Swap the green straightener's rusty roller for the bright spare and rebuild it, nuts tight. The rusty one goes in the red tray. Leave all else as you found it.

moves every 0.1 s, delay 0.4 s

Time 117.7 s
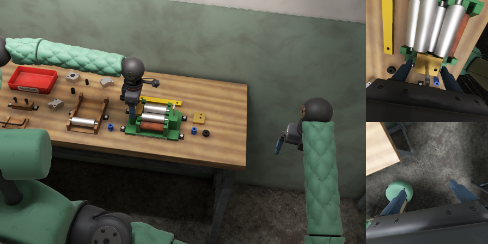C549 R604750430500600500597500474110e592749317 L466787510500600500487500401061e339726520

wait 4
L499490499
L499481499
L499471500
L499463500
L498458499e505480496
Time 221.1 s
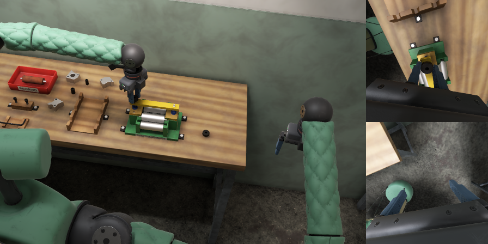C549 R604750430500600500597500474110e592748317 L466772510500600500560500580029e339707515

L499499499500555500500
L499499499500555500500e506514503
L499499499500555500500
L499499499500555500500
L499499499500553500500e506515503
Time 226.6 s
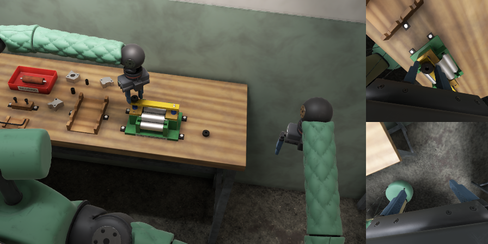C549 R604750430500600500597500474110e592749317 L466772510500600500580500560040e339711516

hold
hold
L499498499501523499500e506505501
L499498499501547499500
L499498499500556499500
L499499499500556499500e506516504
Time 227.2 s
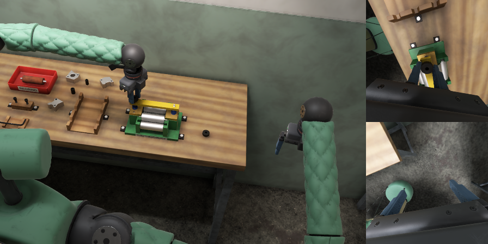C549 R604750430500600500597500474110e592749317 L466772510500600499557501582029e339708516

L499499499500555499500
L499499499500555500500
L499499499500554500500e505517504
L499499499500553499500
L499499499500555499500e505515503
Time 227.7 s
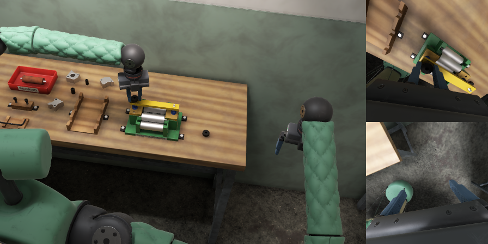C549 R604750430500600500597500474110e592749317 L466772510500600500599500511029e339713517

L499498499500554500500
L499498499500554500500e507512502
L499498499500555500500
L499498499500554500500e506513502
L499498499500555500500
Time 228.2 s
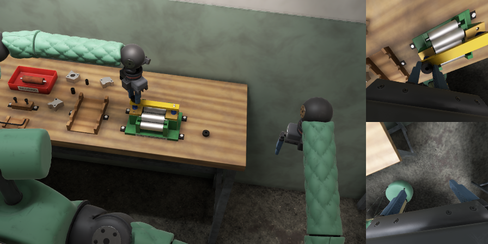C549 R604750430500600500597500474110e592749317 L466772510500600500562500422029e339720518

L499498499500554500500e505513502
L499498499500554500500e507509501
L499499499500555500500
L499499499500555500500e508510501
L499499499500554500500
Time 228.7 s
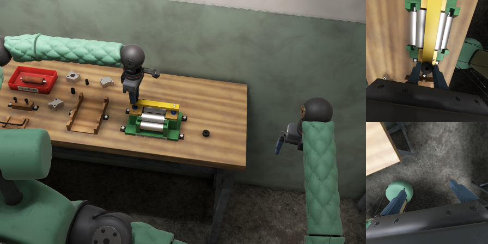C549 R604750430500600500597500474110e592749317 L466772510500600500465500406029e340726519

L499499499500555500500
L499499499500555500500e506510501
L499499499500555500500
L499499499500554500500
L499499499500554500500e508507500
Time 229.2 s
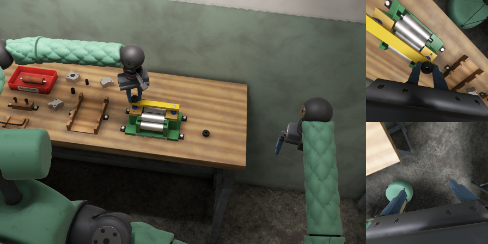C549 R604750430500600500597500474110e592749317 L466772510500600500402500479029e340730520

L499499499500555500500
L499499499500553500511
L499499499500538500500
L499499499500517500500
hold
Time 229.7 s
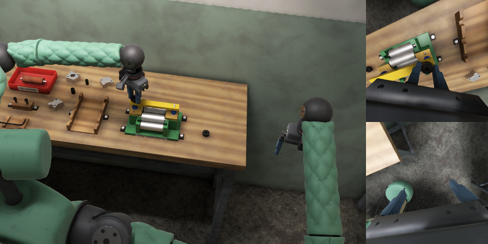C549 R604750430500600500597500474110e592749317 L466772510500600500432500573029e340734521

hold
L498498499500484500500e503498500
L498498499500462500500
L498498500500449500500e505493499
L499499500500445500500
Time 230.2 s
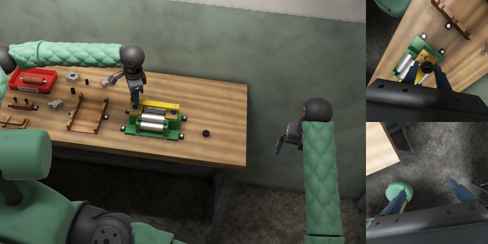C549 R604750430500600500597500474110e592749317 L466772510500600500470500595040e341737521

L499498500500445500500
L499498499500446500500e504496500
L499499499500446500500
L498499499500446500500e504493499
L498499499500445500500
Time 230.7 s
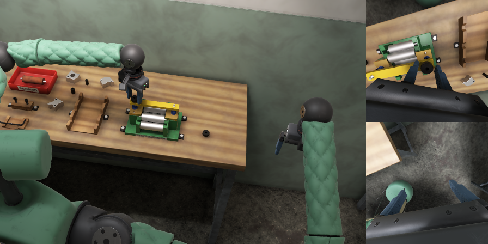C549 R604750430500600500597500474110e592749317 L466772510500600500412500547040e340734520

L499497499500446500500
L499498499500446500500e505493499
L499499500500447500500
L498498500500446500500e504493499
L498499499500446500500
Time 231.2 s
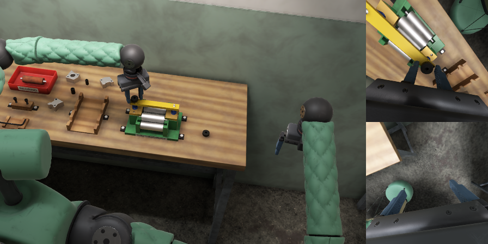C549 R604750430500600500597500474110e592749317 L466772510500600500414500449040e340730520

L499498499500446500500e504493499
L499498499500445500500
L499498499500445500500e505490498
L499499499500446500500
L499498500500446499500
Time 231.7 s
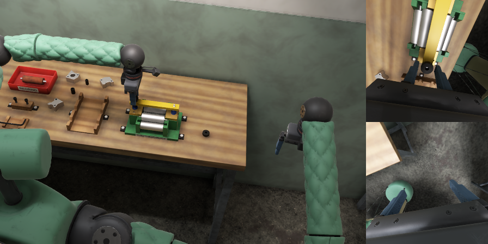C549 R604750430500600500597500474110e592749317 L466772510500600500497500400040e339725519

L498499500500445500500e505491498
L498499499500446500500
L499497499500446500500
L498499499500445500500e505491498
L499498500500446500500
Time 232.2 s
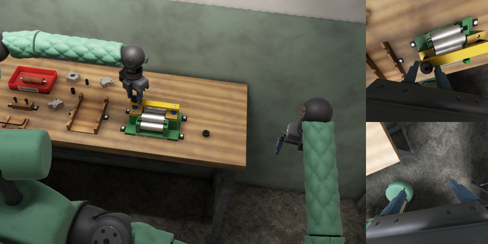C549 R604750430500600500597500474110e592749317 L466772510500600500584500445040e339720518

L499498499500446499500e505488497
L499499499500444499500
L499498499500455500477
L498499499500477500500
hold
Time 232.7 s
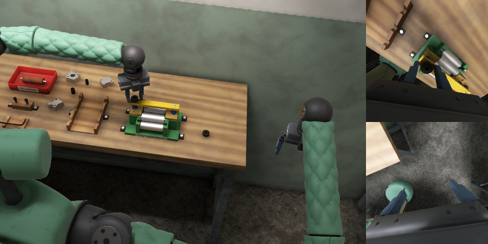C549 R604750430500600500597500474110e592749317 L466772510500600500591500542040e339713517

hold
L499498499500500500500
hold
hold
hold
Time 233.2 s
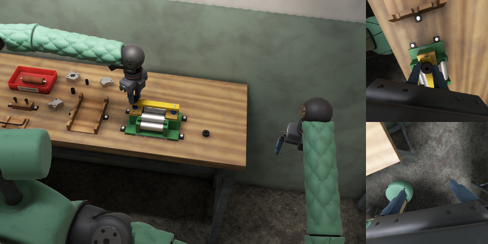C549 R604750430500600500597500474110e592749317 L466772510500600500557500582029e339709516

L499498499500524500500e506507502
L499498499500547500500
L499498499500556500500e506516504
L499498499500555500500
L499498499500556500500
L499498500500554500500e507514503
L499498499500554500500
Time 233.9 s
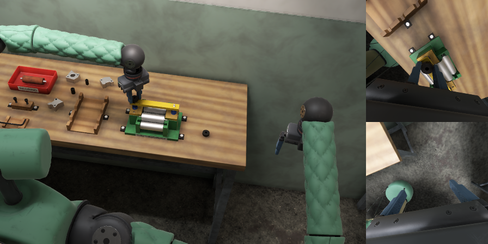C549 R604750430500600500597500474110e592749317 L466772510500600500586500550029e339711516

L499498499500554500500
L499498499500554500500e506515503
L499498499500554500500
L499498499500554500500e506512502
L499498499500555500500
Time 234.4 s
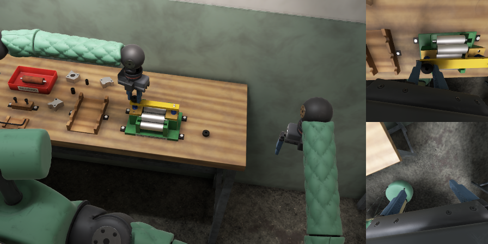C549 R604750430500600500597500474110e592749317 L466772510500600500588500452029e339718518

L499498499500554500500e507513502
L499498499500555500500
L499498499500554500500e508510501
L499498499500555500500
L499498499500554500500e508509501
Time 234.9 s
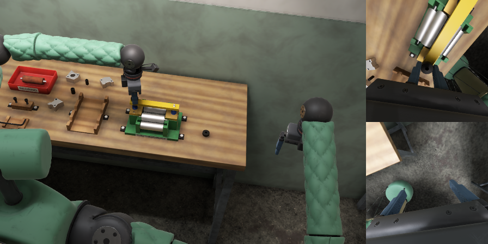C549 R604750430500600500597500474110e592749317 L466772510500600500505500400029e339724519

L499498499500554500500
L499498499500554500500
L499498499500555500500e506510501
L499498499500555500500
L499498499500554500500
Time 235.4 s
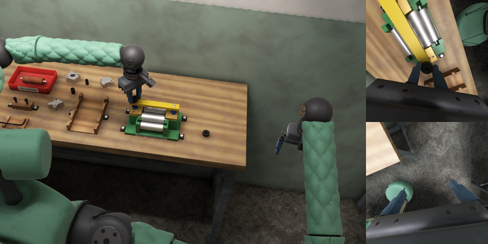C549 R604750430500600500597500474110e592749317 L466773510500600500418500443029e340729520

L499498499500554500500e505509501
L499498499500555500500
L499498499500555500500e507506500
L499499499500556500500
L499499499500539500500
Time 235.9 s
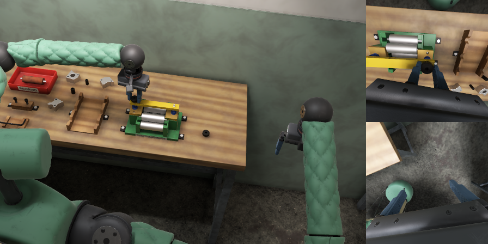C549 R604750430500600500597500474110e592749317 L466773510500600500408500540029e340734521

L499499499500517500500
L498499499500505500500
hold
L498499499500501500517
hold
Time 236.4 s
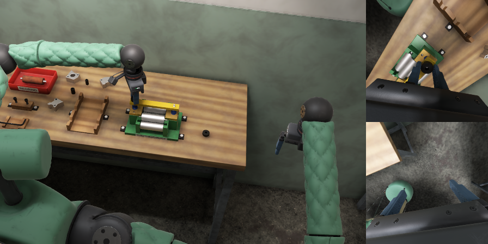C549 R604750430500600500597500474110e592749317 L466772510500600500467500594029e341736521

hold
hold
hold
hold
L499491499
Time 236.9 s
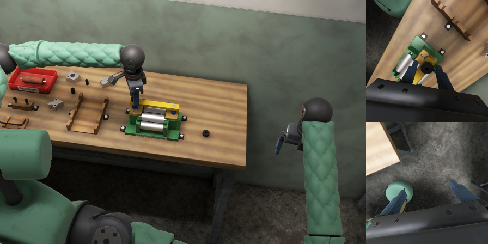C549 R604750430500600500597500474110e592749317 L466773510500600500469500595046e341737521

L501482499
L513475496500496500500e520487498
L528474492500490500500e535483496
L541482488500482500500e547487494
L549493486500475500500e553493492
L552500485500467500500e556494489
L551503485501461499500e555495487
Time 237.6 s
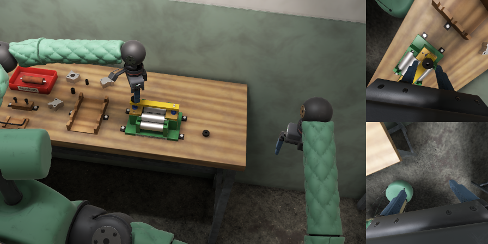C549 R604750430500600500597500474110e592749317 L468767510500600500467500594046e344733521

L549507486501457499500e552499486
L549510486501453499500e552501484
L549514486500450500500e554502481
L547517487500450500500e551506480
L547520487501449499500e552507478
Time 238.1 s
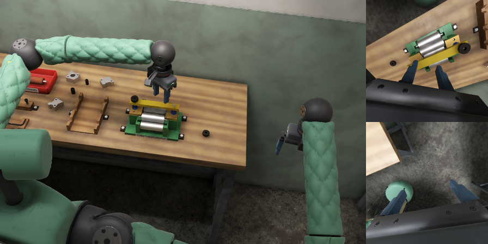C549 R604750430500600500597500474110e592749317 L495764504500600500425500566046e370727517

L545524487501450499500e549509477
L541529488500452499500e547514477
L534533490500457499500
L522532493500462499500
L512529496501467499500
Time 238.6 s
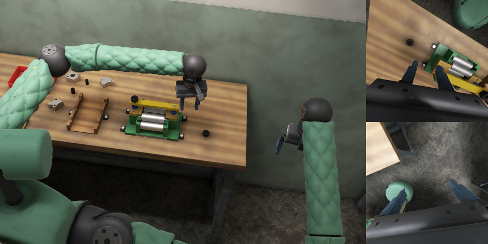C549 R604750430500600500597500474110e592748317 L522772499499600500402499480046e396727510

L504520499501475500500e514512492
L501512498500483500500e509508494
L499505499500491499500
L498503499
L499502499
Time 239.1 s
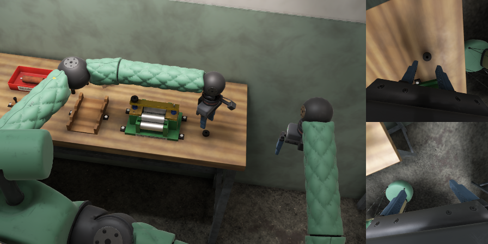C549 R604750430500600500597500474110e592748317 L539789496500600500444500417046e411734503

L499500499500500500500
hold
hold
L498503500
L498509499
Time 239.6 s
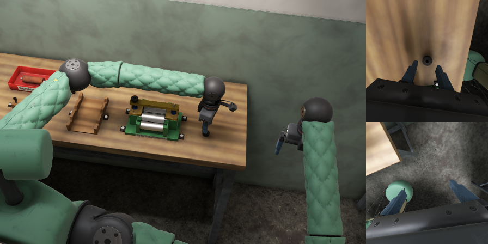C549 R604750430500600500597500474110e592748317 L539794495500600500458500409046e412736503

L499516499
L499520499
L498517499
L498510499
hold
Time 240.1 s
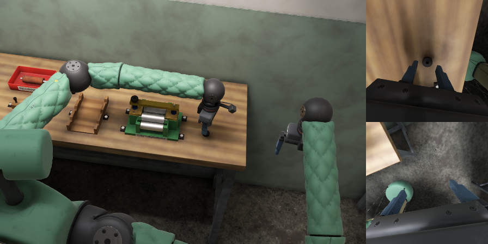C549 R604750430500600500597500474110e592748317 L539797495500600500458500409046e412737503

hold
L499498499500500500460
L499499499500500500460
L499499500500500500460
L498498500500500500460
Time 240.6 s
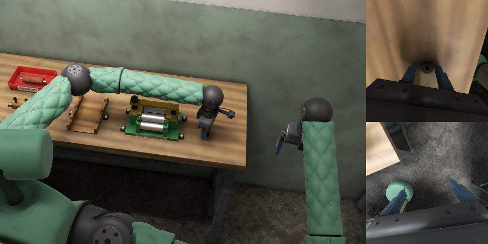C549 R604750430500600500597500474110e592748317 L539804495500600500458500409046e412742503

L498498499500500500490
L499498499500500500490
L499498499500500500490
hold
hold
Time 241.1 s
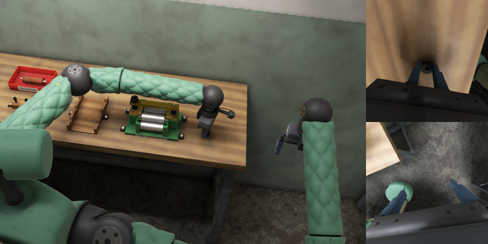C549 R604750430500600500597500474110e592748317 L539804495500600500458500409029e412742503

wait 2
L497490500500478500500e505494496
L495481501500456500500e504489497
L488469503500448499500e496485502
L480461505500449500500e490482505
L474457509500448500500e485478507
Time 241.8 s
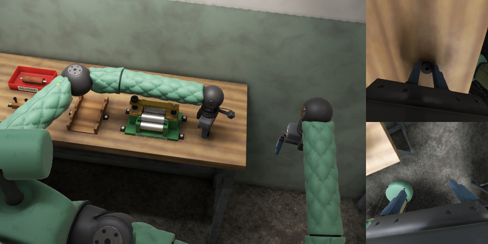C549 R604750430500600500597500474110e592748317 L539804495500600500461500408029e412742503

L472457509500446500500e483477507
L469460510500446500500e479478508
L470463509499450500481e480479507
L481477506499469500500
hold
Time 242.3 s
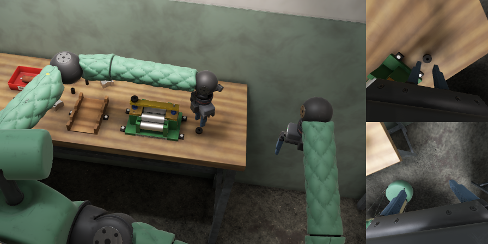C549 R604750430500600500597500474110e592749317 L530786498500600500554500416020e404731506

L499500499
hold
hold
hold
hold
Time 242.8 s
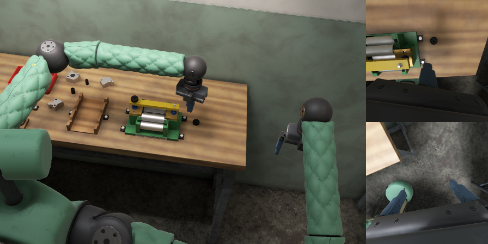C549 R604750430500600500597500474110e592748317 L520774501500600500591499459000e393721510

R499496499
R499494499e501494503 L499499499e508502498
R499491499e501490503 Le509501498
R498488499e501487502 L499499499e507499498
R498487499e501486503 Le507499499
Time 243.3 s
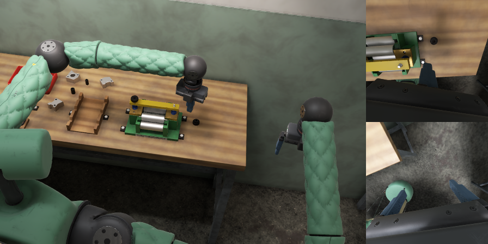C549 R604750430500600500597500474110e592748317 L520774501500600500591500459000e393721510

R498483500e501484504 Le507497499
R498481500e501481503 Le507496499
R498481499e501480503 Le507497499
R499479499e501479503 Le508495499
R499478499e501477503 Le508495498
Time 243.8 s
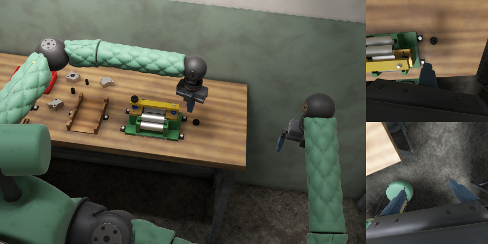C549 R604744430500600500597500474110e592744317 L521774501500600500591500458000e393719510

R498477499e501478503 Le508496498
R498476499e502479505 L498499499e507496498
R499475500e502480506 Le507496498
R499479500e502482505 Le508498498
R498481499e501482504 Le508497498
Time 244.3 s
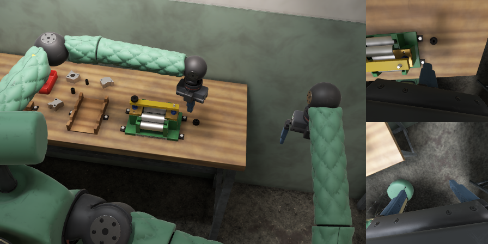C549 R604734430500600500597500474110e592734317 L521775501500600500591500458000e393714511

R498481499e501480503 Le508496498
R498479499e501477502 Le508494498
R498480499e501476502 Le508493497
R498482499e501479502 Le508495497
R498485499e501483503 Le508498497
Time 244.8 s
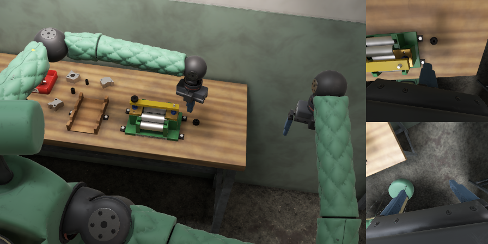C549 R604724430500600500597500474110e592724317 L520775501500600500591500458000e394710511

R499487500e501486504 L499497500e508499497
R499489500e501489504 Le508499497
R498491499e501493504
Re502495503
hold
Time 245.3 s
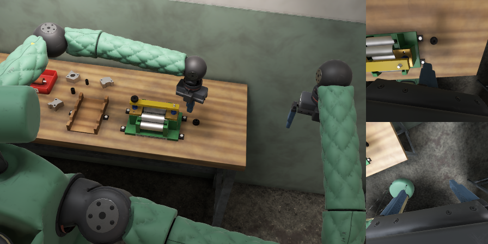C549 R604715430500600500597500474110e592714317 L520775501500600500591500458000e394705512

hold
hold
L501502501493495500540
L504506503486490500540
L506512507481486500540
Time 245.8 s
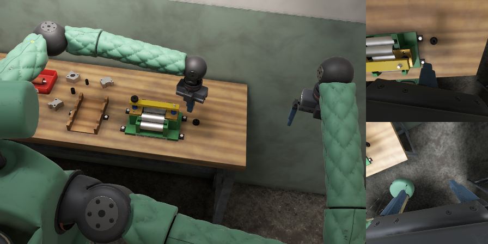C549 R604713430500600500597500474110e592711317 L520775501500600500591500458000e394703512

L509514509478485501534
L510516510476484503500
L510515510476484504500e520538486
L510514510476484505500
L509512509477486506500
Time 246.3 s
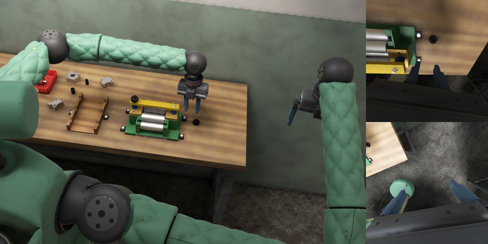C549 R604713430500600500597500474110e592711317 L523779503503597478596491475044e394712512

L506509506480488507500
L504505503483491506500
L501501501490495503500
R498497499
hold
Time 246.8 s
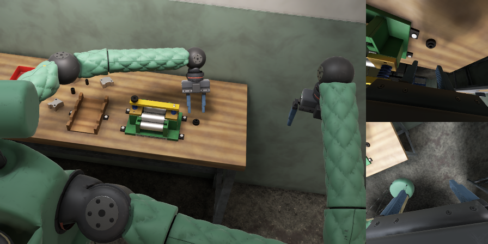C549 R604713430500600500597500474110e592711316 L529787509508578439600495507046e401732507

hold
Le514497493
Le515488495
Le515476497
L499497500e516473496
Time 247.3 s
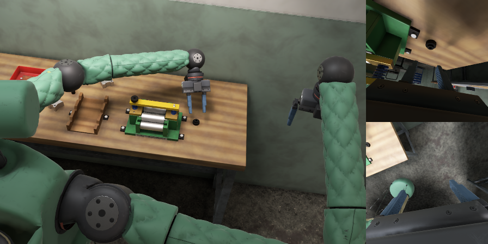C549 R604712430500600500597500474110e592711316 L529788510510571430599499513046e405738504

Le517476494
Le517476492
Le518477491
Le520480490
Le521481488
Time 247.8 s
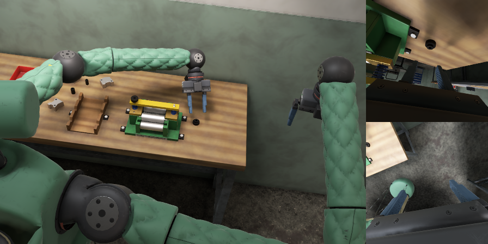C549 R604712430500600500597500474110e592711317 L530788510510571430599500513046e406728505

L499498499e523484487
Le522484486
Re501498505 Le523487484
Le520494486
hold
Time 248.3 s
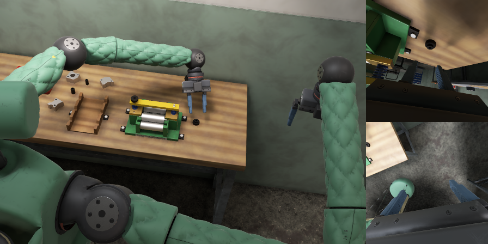C549 R604712430500600500597500474110e592712317 L530788510510571430599499513046e409713505

hold
hold
hold
L498500499
Re500498504 L498505499e510522494
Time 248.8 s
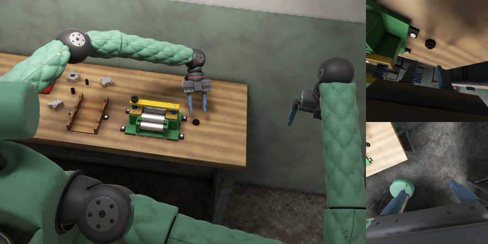C549 R604713430500600500597500474110e592712317 L530788510510571430599499513046e414702502

Re501498505 L498512499e508531495
L498519499e509538495
L498522499e509541494
L498520499e509540493
L498516499e509535492
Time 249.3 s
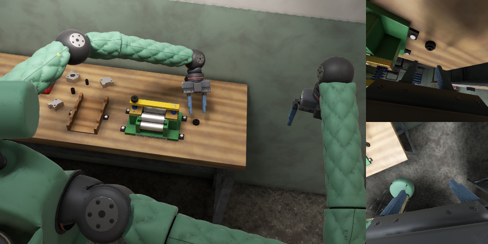C549 R604712430500600500597500474110e592711317 L530790510510571430599499513046e414704502

L498510499e510526491
L498507499e511524491
L498504499e511521491
L498503499e511520491
hold
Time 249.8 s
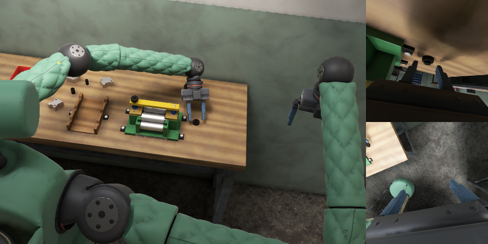C549 R604713430500600500597500474110e592712317 L530801510510571430599499513046e412718503

hold
hold
L499498499500500500460
L499498499500500500460
L498499499500500500460
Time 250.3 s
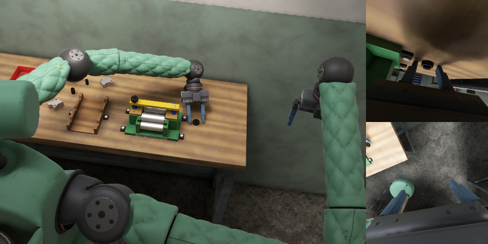C549 R604712430500600500597500474110e592712317 L530803510510571430599499513046e412723502

L498499499500500500460
L498498499500500500471
hold
hold
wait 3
L498496499
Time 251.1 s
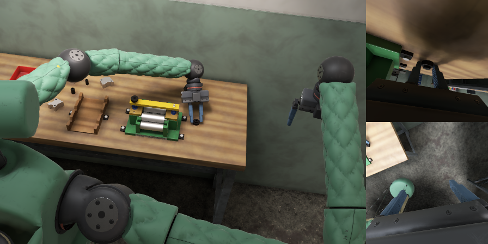C549 R604712430500600500597500474110e592712317 L530803510510570430599500513029e412724502

L498492499e508510493
L498486499e506510494
L498482499e505511495
L498476499e505508496
L498474499e503508496
L499475499e506507495
L499481499502500500500e509503495
L499490499511500501500e506489497
